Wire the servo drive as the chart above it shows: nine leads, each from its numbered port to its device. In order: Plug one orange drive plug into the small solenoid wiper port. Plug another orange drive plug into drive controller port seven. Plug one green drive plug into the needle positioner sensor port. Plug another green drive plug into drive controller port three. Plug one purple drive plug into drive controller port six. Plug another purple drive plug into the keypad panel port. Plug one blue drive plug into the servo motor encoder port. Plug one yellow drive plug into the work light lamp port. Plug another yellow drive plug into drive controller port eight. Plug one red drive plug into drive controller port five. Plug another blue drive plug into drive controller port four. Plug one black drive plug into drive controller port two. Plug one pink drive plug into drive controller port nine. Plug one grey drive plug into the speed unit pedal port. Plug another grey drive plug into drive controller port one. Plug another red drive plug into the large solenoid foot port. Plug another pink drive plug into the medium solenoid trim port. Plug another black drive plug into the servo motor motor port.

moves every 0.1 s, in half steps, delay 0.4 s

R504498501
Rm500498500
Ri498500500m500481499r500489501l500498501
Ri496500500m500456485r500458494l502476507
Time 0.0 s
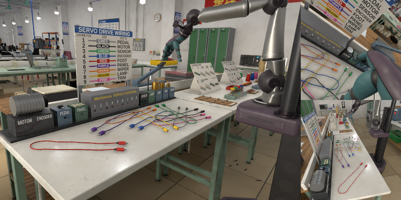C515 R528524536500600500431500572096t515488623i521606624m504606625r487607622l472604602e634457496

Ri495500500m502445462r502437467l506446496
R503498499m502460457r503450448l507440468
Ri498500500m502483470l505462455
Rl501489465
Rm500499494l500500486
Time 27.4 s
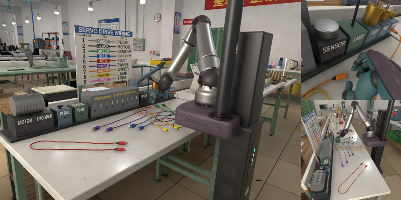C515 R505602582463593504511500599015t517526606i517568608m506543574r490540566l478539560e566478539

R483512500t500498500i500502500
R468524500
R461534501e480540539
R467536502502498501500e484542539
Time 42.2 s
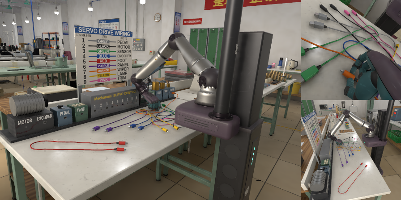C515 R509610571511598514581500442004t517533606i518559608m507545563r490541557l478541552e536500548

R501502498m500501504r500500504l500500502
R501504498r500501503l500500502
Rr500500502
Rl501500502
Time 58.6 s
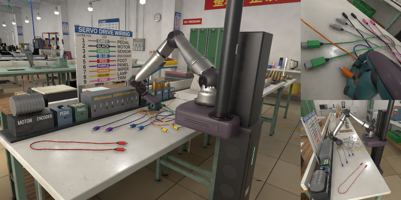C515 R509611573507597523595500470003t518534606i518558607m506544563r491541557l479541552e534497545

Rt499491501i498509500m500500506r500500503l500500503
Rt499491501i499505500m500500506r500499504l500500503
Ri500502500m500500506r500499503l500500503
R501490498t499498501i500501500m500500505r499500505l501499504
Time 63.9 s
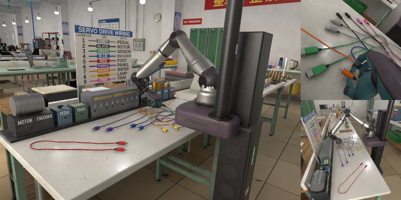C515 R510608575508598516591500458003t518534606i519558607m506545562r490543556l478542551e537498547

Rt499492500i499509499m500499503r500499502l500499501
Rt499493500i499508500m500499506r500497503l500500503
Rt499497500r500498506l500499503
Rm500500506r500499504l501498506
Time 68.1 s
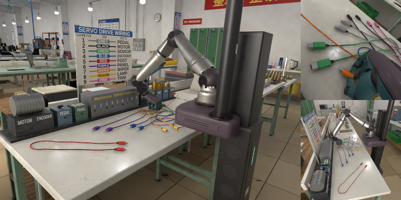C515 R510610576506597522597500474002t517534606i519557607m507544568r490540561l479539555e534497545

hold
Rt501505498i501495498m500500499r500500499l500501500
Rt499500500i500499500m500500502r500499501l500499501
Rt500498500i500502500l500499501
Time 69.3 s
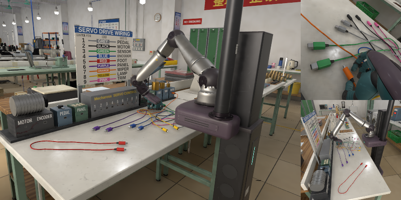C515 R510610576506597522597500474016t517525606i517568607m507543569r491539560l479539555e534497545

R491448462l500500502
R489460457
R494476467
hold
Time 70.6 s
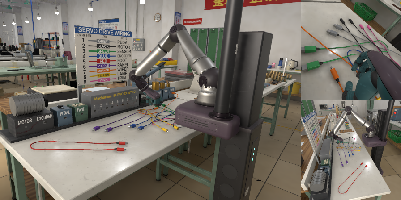C515 R509602570506597522597500474016t517525606i517569608m507543574r490540566l479539560e536490541

R507532516
R504522506
R504512501500500500500
hold
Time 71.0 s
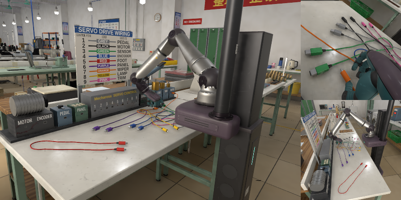C515 R511607577509597523594500466017t517525606i517570608m507543574r490540566l479539560e535495544

Rt500505500i500495500
hold
Ri500495500
Ri500495500
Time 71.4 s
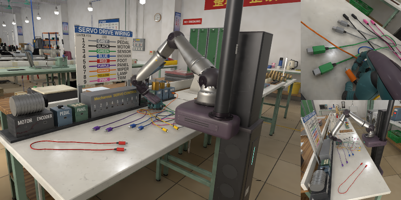C515 R511610578509597523594500465017t517525606i517570608m507543574r490540566l479539560e534498546

Ri500495500
Rt500502500i500495500
Rt500503500i500495500
Rt500504500i500495500
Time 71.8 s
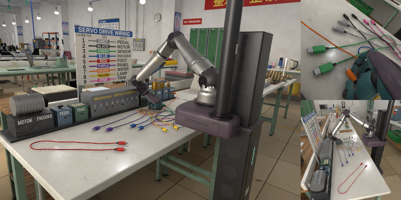C515 R511610578509597523594500465010t517529606i518564608m507543574r490540566l479539560e534498546

Rt500501500i500499499
Rt501504498i501495497m500500498r500500498l500500498
Rt501508496i502492495m500500497r500500497l501500497
Rt501509496i502491495m500500497r500500497
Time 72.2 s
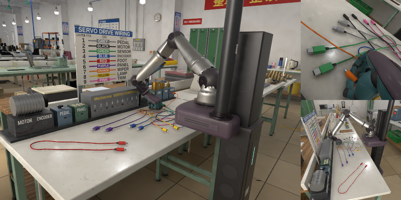C515 R511610578509597523594500465006t517531606i518559608m507543574r490540566l479539560e534498546

Rt500506498i501493498m500500497r500500497l501501497
Rt500503500i500496500m500500497r500500497
Ri500495499m500500497r500500497l500500498
Rt500505498i501494497m500500497r500500497l500500498
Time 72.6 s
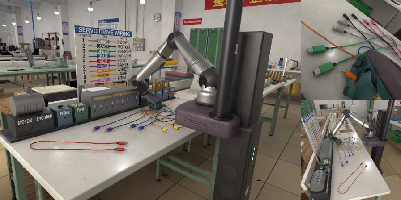C515 R511611578509597523594500465002t518533605i519557606m507543572r490540564l479539557e534499546

Rt501506497i502493496m500500497l500500498
Rt501507496i502492495m500500497r500501497l500501498
Rt501508496i502491495m500500497l500501498
Rt501509496i501490495m500501498
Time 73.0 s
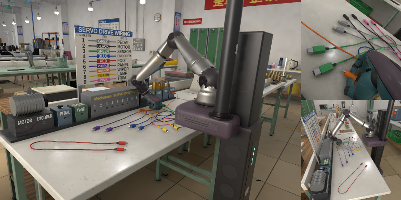C515 R511610578509597523594500465002t518534606i518558608m507543567r490540560l479540554e534498546

Rt500505498i500493497r500501499l500501499
Rt501506497i501492496m500501499
R501488498t501508496i502491495r499502499
R499466497499498502500i502490495
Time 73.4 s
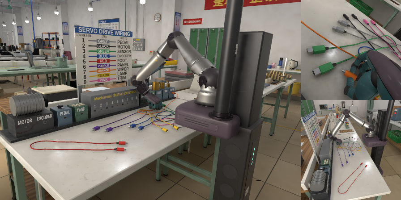C515 R511611578509597523594500465002t518534605i519558607m507544564r490541557l478541552e534498546

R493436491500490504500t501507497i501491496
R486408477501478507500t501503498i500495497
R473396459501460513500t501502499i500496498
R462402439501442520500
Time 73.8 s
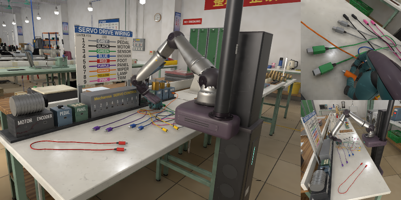C515 R511609578509597523594500465002t518534605i519558607m507545563r490542556l478542551e535497546

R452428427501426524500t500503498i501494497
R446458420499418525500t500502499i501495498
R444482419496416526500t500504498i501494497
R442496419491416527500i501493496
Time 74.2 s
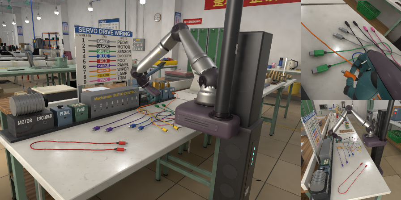C515 R508596574500597524598505479002t518534606i519558608m507545563r490543556l478542551e538488540

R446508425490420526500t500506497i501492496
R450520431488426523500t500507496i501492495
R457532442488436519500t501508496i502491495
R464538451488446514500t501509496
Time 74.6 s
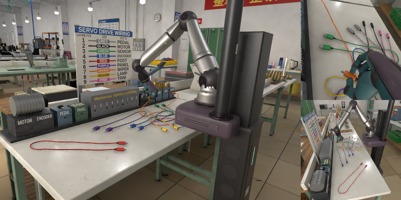C515 R496589559474595515593521529002t518534606i519558608m507545563r490543556l478542551e547474528

R474534464491460512500t501510495i502489494
R485522479
Rt501507497i501492496
Rt500504499i501495498
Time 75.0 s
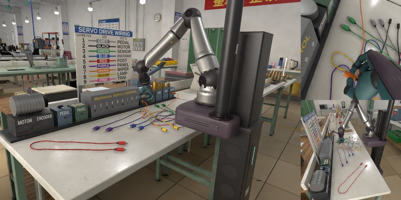C515 R489592549461592498575533558002t518534606i519557608m507545563r490543556l478542551e549472527

hold
hold
Ri501494497
hold
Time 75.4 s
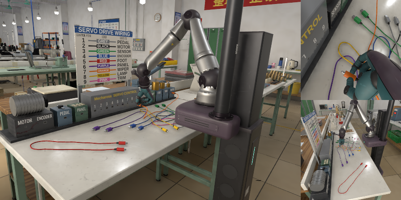C515 R486596545459590490565537566002t518534606i518557608m507545563r490543556l478542551e549474529

R502498501
hold
hold
R478504523502494501500
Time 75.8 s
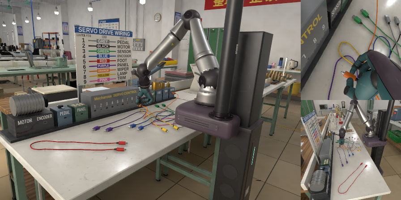C515 R486596545459590490565537566002t518534607i518557608m507545563r490543556l478542551e549474529

R454508546503490503500
R434514562503486503500
R431514565504486506500
R444510555t501505497
R458504541t501506497i501493497
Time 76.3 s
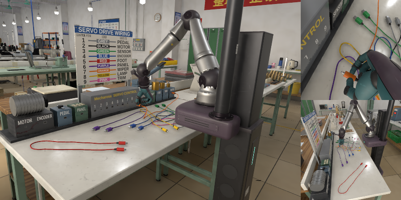C515 R484596547459590490564537567002t518534607i518557608m507545563r490543556l478542551e549474529

R475500525t501505497i501495497
R483498515
R490498509
R491498507t500505498
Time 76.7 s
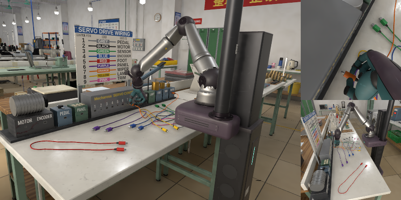C515 R472599558457590488558537572002t518534606i518557608m507545563r490543556l478542551e544482537

R493498506i501494497
Rt501506497i502493496
Rt502507497i502492496
Rt502508496i502491495
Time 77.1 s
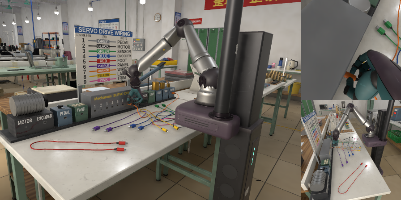C515 R470599560457590488558537572002t518534606i518557608m507545563r490543556l478542551e543483538

Rt502509496i501490495
Rt502510495i501489494
Rt503516491i503484490
Rt504521487i505480485
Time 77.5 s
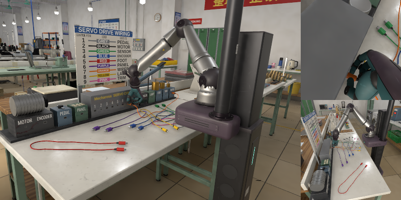C515 R470599560457590488558537572002t517534606i520557608m507545563r490543556l478542551e542483538

Rt504522487i505479485
Rt504522486
R499498502500502500500
R494496504499508497500
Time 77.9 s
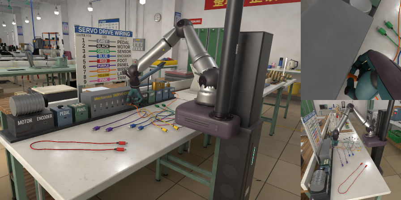C515 R470599560457590488558537572001t517534606i518557608m507545563r490543556l478542551e542484538

R491496505497512497500
R491494507495512496500
R490494509497512497500
R487494510
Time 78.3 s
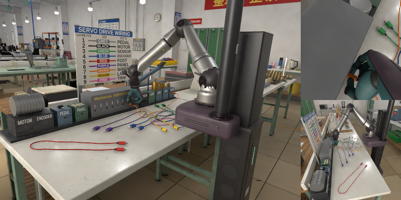C515 R469599560457590489559537572001t517535606i518557608m507545563r490543556l478542551e542484538

R487496512498506499500
R485496511
R487496512
hold
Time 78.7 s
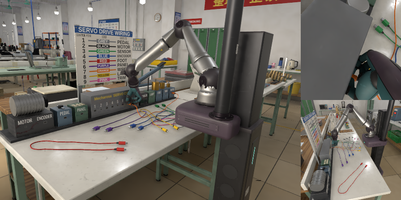C515 R469598561459590490564537567001t515535606i518557609m507545563r490543556l478542551e541485538

hold
hold
R496498505502498501500
R501498503503496503500t507521486i505478483
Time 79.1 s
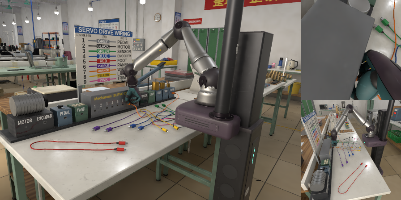C515 R468598561459591490566537565001t515535606i518557609m507545563r490543556l478542551e540486539

R504500500503494503500
R507500499501494503500
R507500499
hold
hold
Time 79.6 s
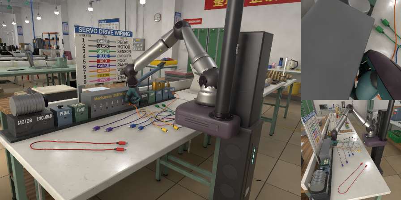C515 R468598561458590490564537567001t516535606i519557609m507545563r490543556l478542551e540485539

hold
R504500501
R501500503500500500500t504517490i503483488
Rt501506497i501494497
Rt500499500i500501500
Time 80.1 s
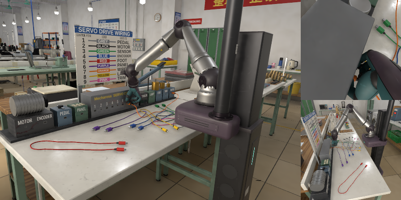C515 R468599561458590489563537568001t517535606i519557608m507545563r490543556l478542551e541485539

Rt500496501i500503500
Rt500495501i499505500
Rt500492501i498509499m500499505r500500503l500499501
Rt501493500i499506499m500498507r500499504l501498505
Rt501499499m500499508r500498507l500499504
R503494499t500503499m499500506r500499504l500499503
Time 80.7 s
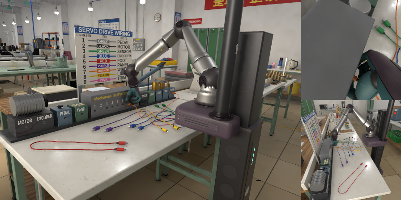C515 R468599561458590489563537568005t517532607i519559609m507545563r490543556l478542551e541485539

R505480498r500501503l500500502
R509464493503500499500t500502500m500501502r500500502
R517456483514498493500r500500502l501500502
R524456473526498484500m500500501
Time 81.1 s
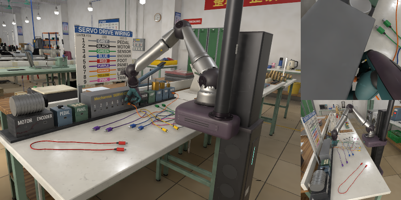C515 R468599561458590489563537568012t518527606i518566608m507543572r490541562l478540555e541485539

R529462464539498479500i500499500r500500501l500500502
R530466462546498477500r500499501l500500502
R529472464545500479500
R525478471538500485500r500499501
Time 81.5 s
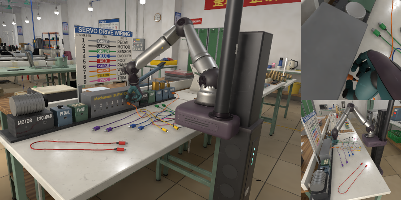C515 R470594560460591493563533570011t517529606i518566608m506544573r490541564l478540558e542482536

R517486483525500491500
R510492491
hold
hold
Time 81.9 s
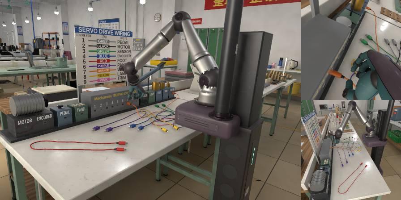C515 R475588555472594517565506575010t518529606i518565608m506543574r490540566l478539560e535476524

hold
hold
hold
hold
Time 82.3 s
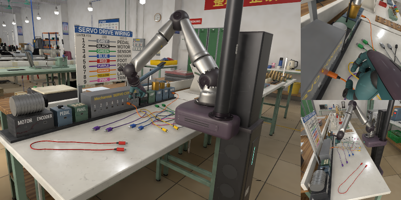C515 R477587554474594523565500576010t518529606i518565608m506543574r490540566l478539560e534476523

R503500499
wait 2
R515478489
R526458478
R535442473
R535444473
R523462481
R514480491
hold
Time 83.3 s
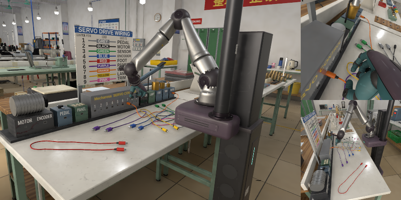C515 R478585552474594522565500576010t518529606i518565608m506543574r490540566l478539560e536474521

hold
R503498499
hold
hold
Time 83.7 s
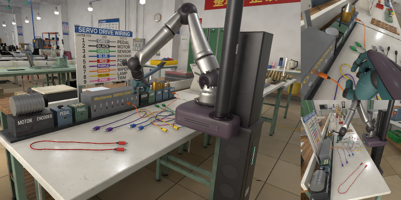C515 R482578549474594522565500576010t518529606i518565608m506543574r490540566l478539560e542468516

hold
R500496500
hold
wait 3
Rt500497504i499504506m500500504
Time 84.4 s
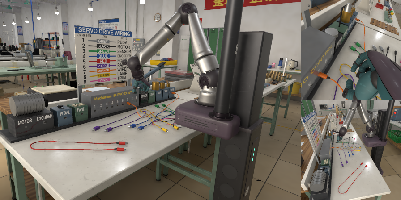C515 R482577549474594522565500576010t518529606i518565608m506543574r490540566l478539560e542468516

Rt500487514i498517515m499504521
Rt501475517i500529516m498525542
Rt499467512i506532509m498548544
Rt499472503i505519502m500557527
Rt497484499i506509499m502538508
Ri503504499m502519500
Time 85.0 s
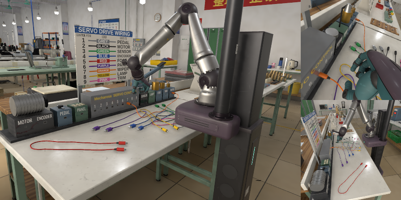C515 R482577549474594522565500576018t518525612i516572616m506543581r490540566l478539560e542468516

hold
hold
R519508516499504497500t500509501i500492501m500494500
R540516535497508497500t500515501i500488501m500488500
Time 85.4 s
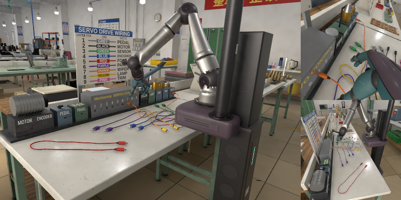C515 R482577549474594522565500576096t516488623i523604625m505603625r490540566l478539560e542468516

R562526559496512494500t500514501i500487500m500488500
R579530577494516493500i500488500m500488500
R590532588492518493500t500508501i500488500m500488500
R596532594492520493500i500487500m500488500
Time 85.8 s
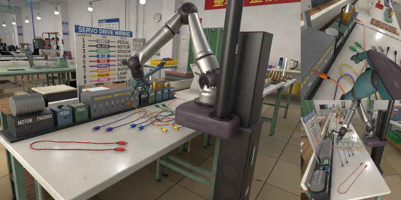C515 R483578550475594522566500575095t515492623i524600625m506603625r490540566l478539560e543468516

R598532595490520492500t500500498i500488500m500488500
R598534595490520492500t500506499i500488500m500488500
R590542588492518493500t500509499i500489500m500488500
R580548579493516495500t500510500i500495500m500493500
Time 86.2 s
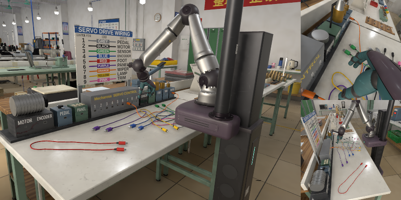C515 R494582561480596521571500570066t515506626i524586625m506588625r490540566l478539560e545469520

R565548563495514496500t500511500i500496500m500495500
R552544549497510497500t500511500m501497500
R532530528t501508499i499494499m500494499r500500499l501500499
Rt500503500i500499500m500499500r500501500l501500500
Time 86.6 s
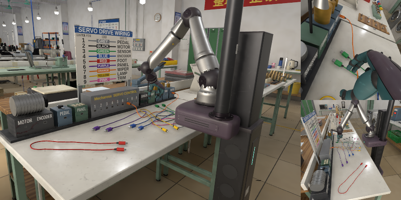C515 R509588576486597518579500562044t515513624i524570625m506573625r490540566l478539560e549472526

R506504502500502500500t500508498i500496499m500496498r500500499l501500499
Rt501518495i499493498m500492497r500500497l500500498
Rt500500501i500502501m500501501r500500501l500499500
Rr500500501
